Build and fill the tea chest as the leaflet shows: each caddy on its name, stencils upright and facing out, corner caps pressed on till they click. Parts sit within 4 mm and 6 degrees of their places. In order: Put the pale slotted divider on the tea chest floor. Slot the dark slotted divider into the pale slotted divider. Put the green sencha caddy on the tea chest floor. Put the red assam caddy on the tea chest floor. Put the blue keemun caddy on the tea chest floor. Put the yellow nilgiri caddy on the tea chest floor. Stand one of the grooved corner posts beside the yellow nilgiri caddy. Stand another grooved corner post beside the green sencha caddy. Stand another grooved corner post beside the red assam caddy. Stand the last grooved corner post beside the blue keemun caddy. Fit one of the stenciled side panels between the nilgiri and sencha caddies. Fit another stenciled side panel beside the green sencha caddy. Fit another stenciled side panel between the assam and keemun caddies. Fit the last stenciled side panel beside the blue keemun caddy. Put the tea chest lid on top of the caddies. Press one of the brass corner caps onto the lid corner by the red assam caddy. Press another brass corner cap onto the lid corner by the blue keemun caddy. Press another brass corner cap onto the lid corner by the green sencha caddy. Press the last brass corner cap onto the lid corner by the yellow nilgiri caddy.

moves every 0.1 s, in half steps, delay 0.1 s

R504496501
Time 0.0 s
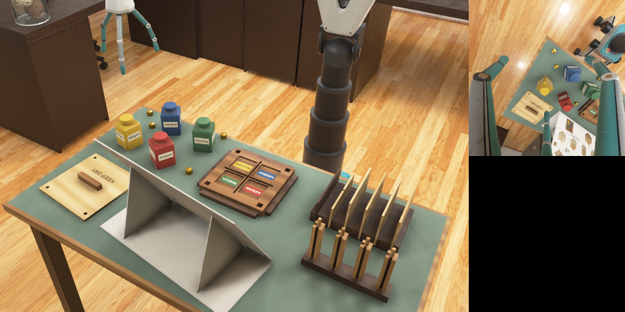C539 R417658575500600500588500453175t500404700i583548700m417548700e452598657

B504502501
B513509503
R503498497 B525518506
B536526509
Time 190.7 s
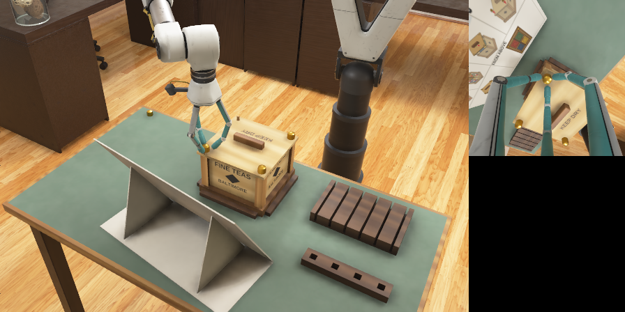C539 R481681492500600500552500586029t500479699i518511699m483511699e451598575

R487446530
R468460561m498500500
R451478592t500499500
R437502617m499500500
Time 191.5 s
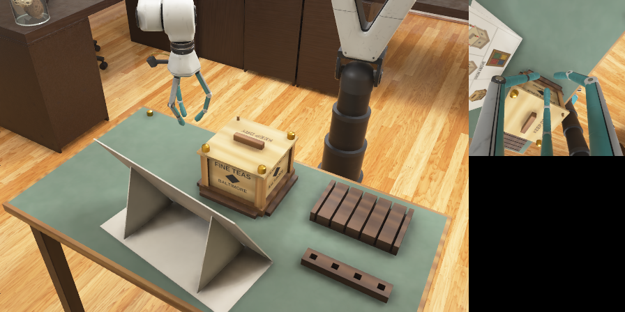C539 R466677519500600500552500586035t500476699i520512700m479512699e455592603

R429544629e553482619
R430544628
R430544628
R431546630
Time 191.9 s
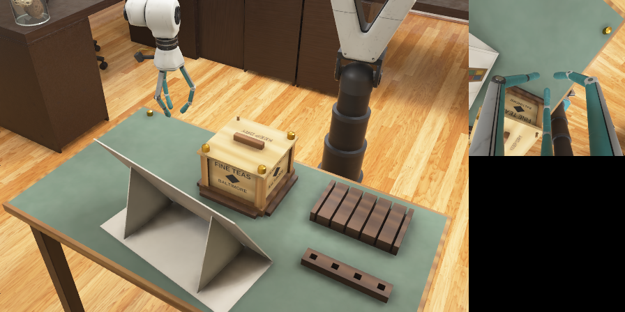C539 R453684540500600500552500586035t500476699i520512700m479512699e463588623

R431546630
R429546629
R429546629e543488552
R430550628e536496542
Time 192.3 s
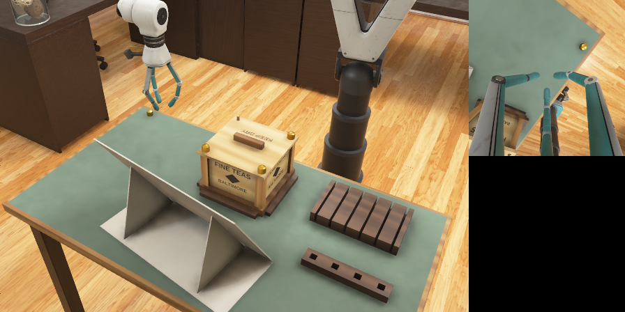C539 R441693562501600500552500586035t500476699i520512700m479512699e472584636

R433554624e530502534
R441562610
R451568592
R468564561
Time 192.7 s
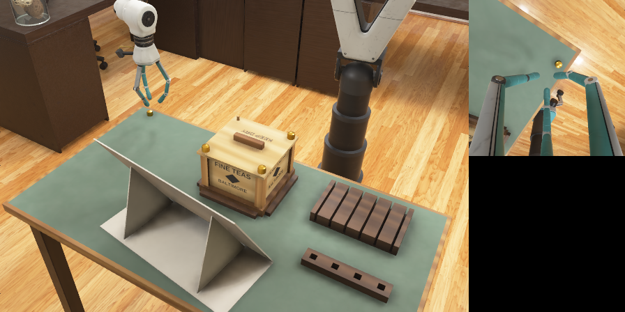C539 R429702582501600500552500586035t500476699i520512700m479512699e477583642

R484554533
R497534512
hold
hold
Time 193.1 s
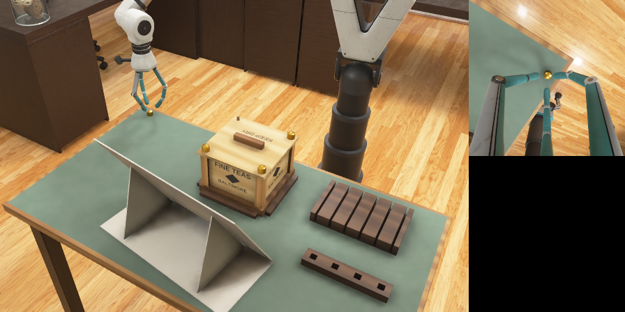C539 R426711588501600500552500586035t500476699i520512700m479512699e476585641

R502498499
hold
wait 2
R502512501
R501526502t500502500i497499500m502499500
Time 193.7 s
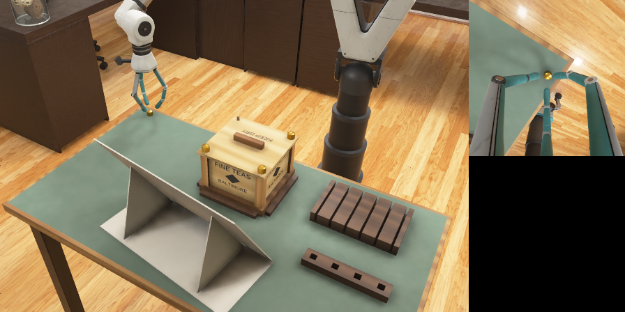C539 R426712588500600500552500586035t500476699i520512700m479512699e476585641

R501534504t500508500i492496500m507496500
R499530502t500511500i491495500m510494500
R502520499t500504499i495497498m505497499
Rt500507498i489493496m510494497
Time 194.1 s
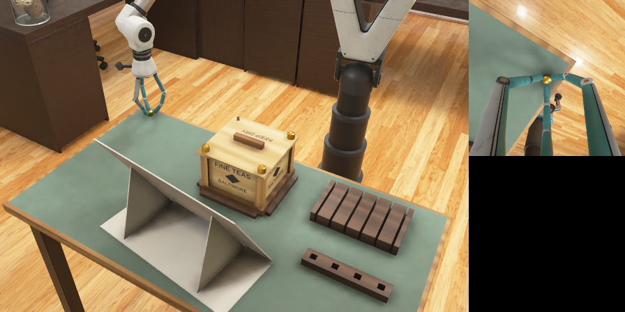C539 R426717588500600500552500586019t500484699i514508700m486508699e474586638

Rt500507497m510494496
Ri490495497m509495497
Rt500508497i489494496m511494496
Rt500508497i487494495m512493495
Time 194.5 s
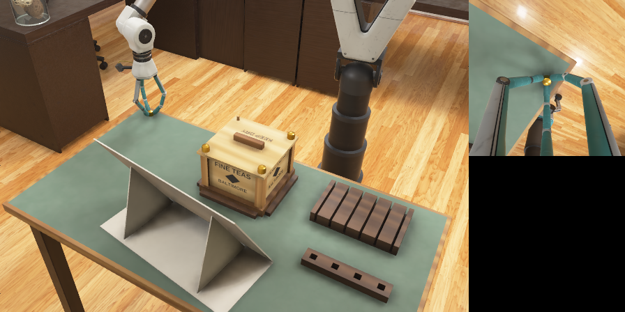C539 R426718588500600500552500586016t500485698i512507699m487507699e473586638

Rt500509497i486493495m514492495
Rt500507498i488495496m511493496
R504486499t500506499i490496497m510494497e501506502
R507466496t500507498i488495496m511493496e509500511
R524440482t500506498i490496497m510495496e521492523
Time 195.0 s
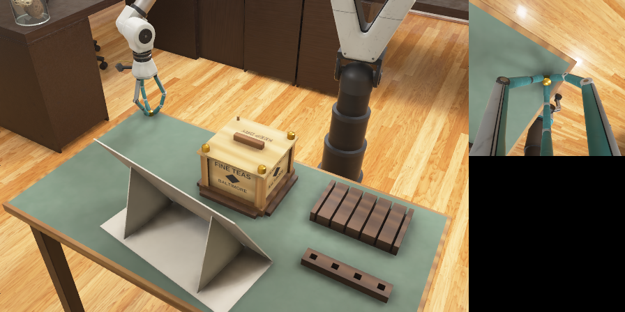C539 R426717588500600500552500586016t500485698i512507699m487507699e473586638

R548418462
R575406443m511495496
R593406429
R604410422t500507498i489495496m511494496e515482513
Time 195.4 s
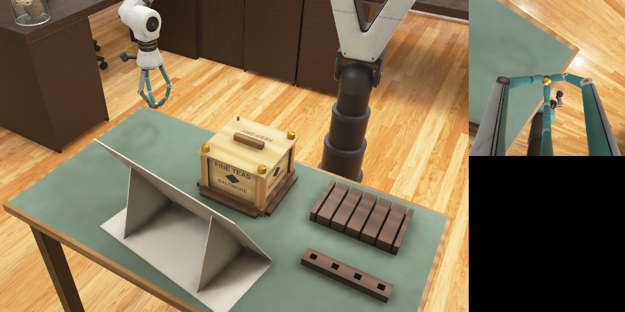C539 R434704582500600500552500586016t500485698i512507699m487508699e478583643

R610416415t500508498i487494495m513493495e507492506
R612420414t500509497i485493494m514492494e499500498
R613422412i486493495e490500493
R612422414m515492494e482504484
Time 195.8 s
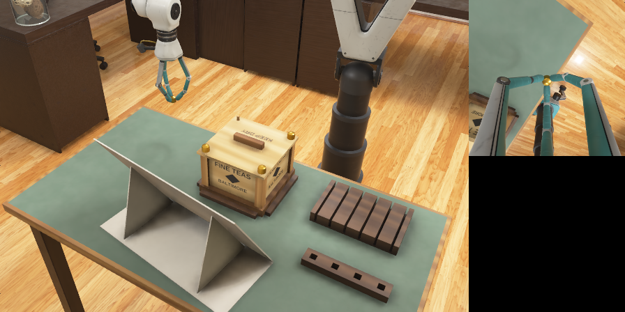C539 R452691568499600500552500586016t500486698i512507698m487508698e480580645

R612422414e472508473
R612424414e462514460
R615424412e451520446
R613426412e441524429
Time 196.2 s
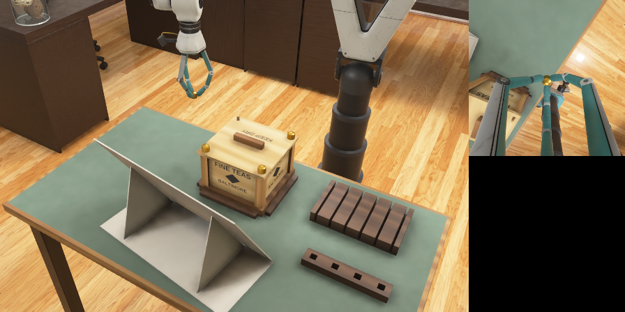C539 R470678554499600500552500586016t500486698i512507699m487508698e476581640

R615430411e432530410
R615438412
R612448414t500508498i485494495
R601468425
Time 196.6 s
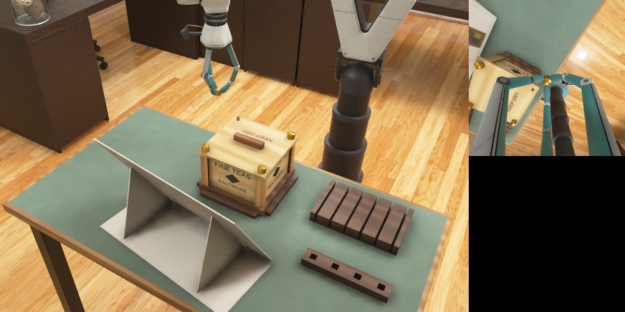C539 R489667539499600500552500586016t500486698i512507699m487508698e464586625

R582492438
R557516460
R533534480
R516534494
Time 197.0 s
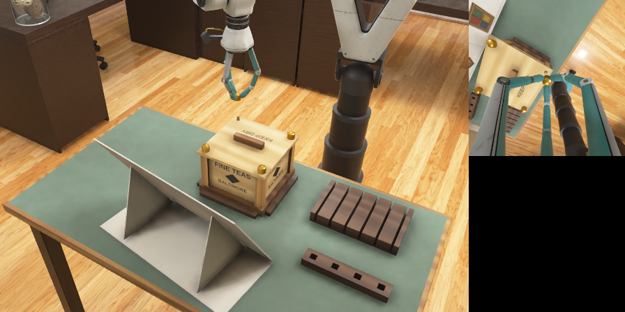C539 R502666529500600500552500586016t500486698i512507699m487507698e455591604

R506522500
hold
hold
hold
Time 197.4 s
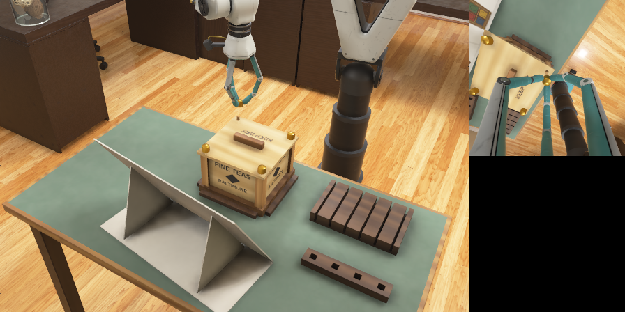C539 R503670528500600500552500586016t500486698i512507699m487507698e454593602

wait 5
R502518501i485495495
R500538500
R500550500
R502546501
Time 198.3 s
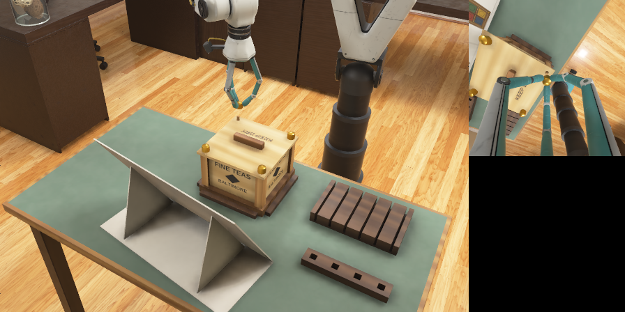C539 R502672529500600500552500586016t500486698i512507699m487507698e454593602

R502536501
R504526501
R502514501
hold
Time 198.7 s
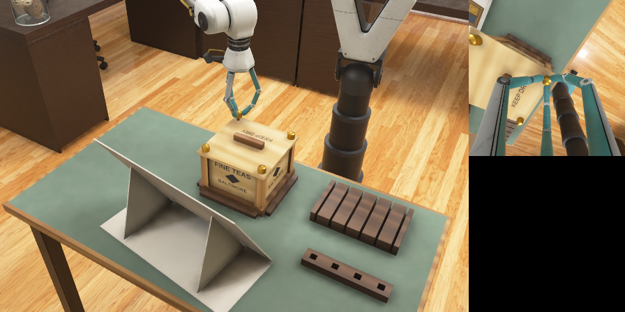C539 R502680529500600500552500586016t500486698i512508699m487507698e454595601

hold
R504498501
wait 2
R504500501t500514495i478490491m523488490
R504506501t500518494i474488489m527486488
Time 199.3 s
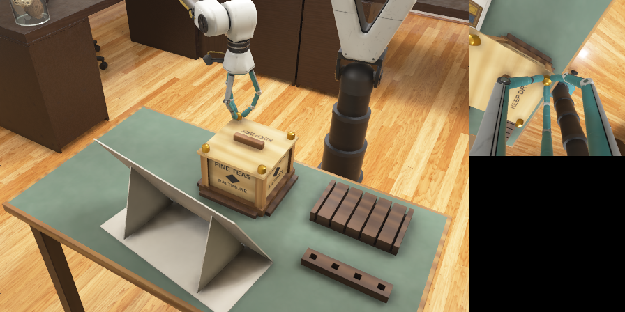C539 R502681528500600500552500586016t500486698i512508699m487507698e454595601

R504510501t500518493m527486487
R504512501
R504512501m527485487
R504514501t500516494
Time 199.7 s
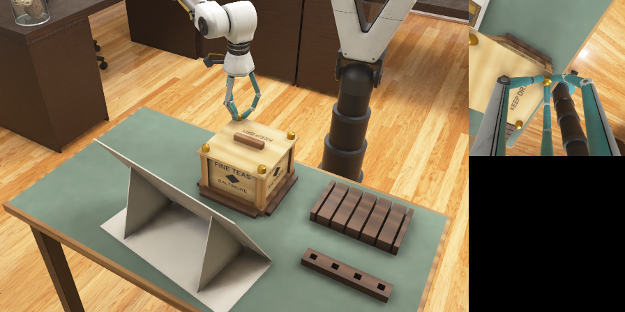C539 R502682528500600500552500586015t500487698i511507698m487508698e454595601

R504518501
R502520501
R502520501
Rt500517494i475485489m525485490
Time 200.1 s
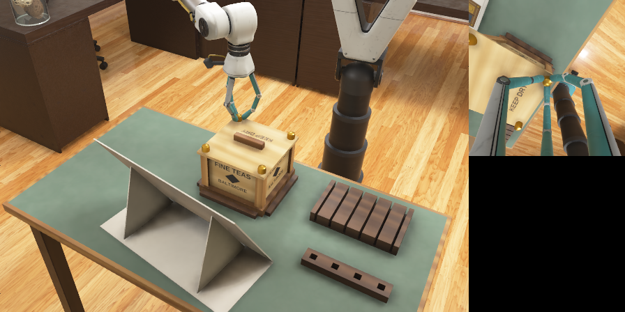C539 R502683528500600500552500586014t500487697i511507698m487508698e454595601

hold
R502498501
hold
hold
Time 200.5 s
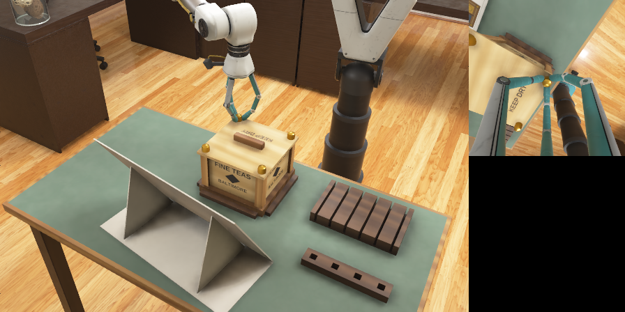C539 R502683528500600500552500586014t500487697i511506698m487508698e454595601

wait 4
R504500501
R504498501t500513496i481489492m520489492
Rt500504499i493496498m507496498
Rt500499500i501500500m499500500
Ri501501500m499501500
Rt500499500i501501500m499501500
Rt500498500i501501500m498501500
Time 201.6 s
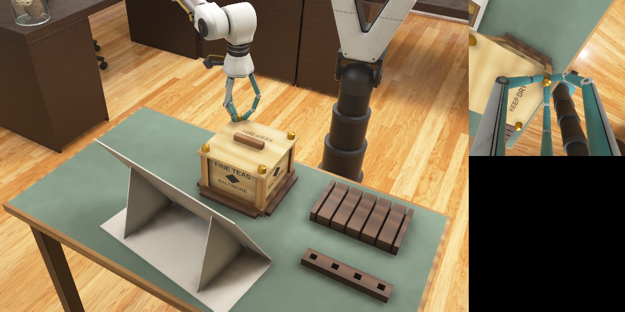C539 R502683528500600500552500586019t500485698i513507699m484509699e454595601

Ri501501500
hold
R502494499i503502500
R502478501t500498501i504502500m499501500
R502456501t500495501i505503500m497502500
R503430505t500489502i508505501m492505501
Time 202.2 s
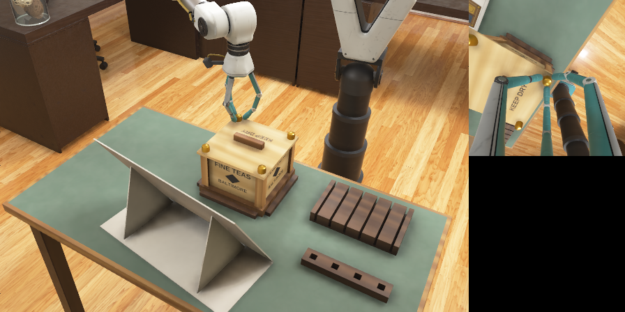C539 R502682528500600500552500586026t500482698i517510699m482510699e454595601

R502412509t500485501i512507501m488507501
R499404516t500483500i515508500m486508500
R498406522t500487500i512507500m489506500
R499420525
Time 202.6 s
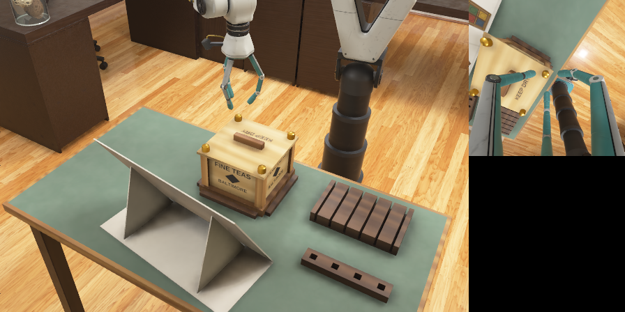C539 R501668530500600500552500586060t500463699i532518699m468518699e455592604

R500440523
R500464515m499501500
R502484509
hold
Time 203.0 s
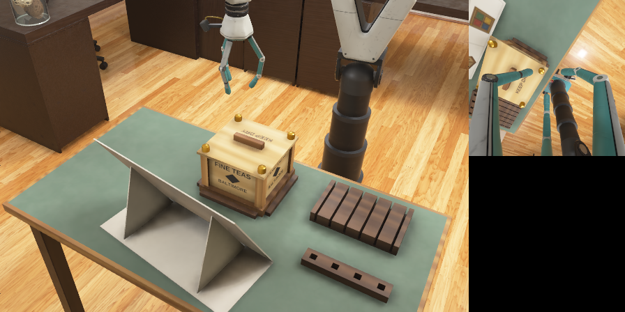C539 R501658533500600500552500586070t500459700i536521699m464520700e457589609

hold
hold
hold
hold
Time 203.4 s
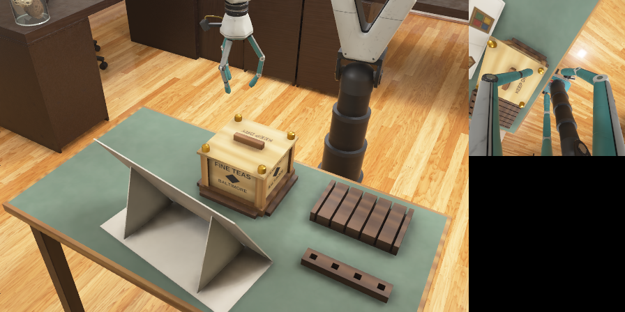C539 R501658534500600500552500586070t500459700i536521699m464521699e457589610

hold
hold
hold
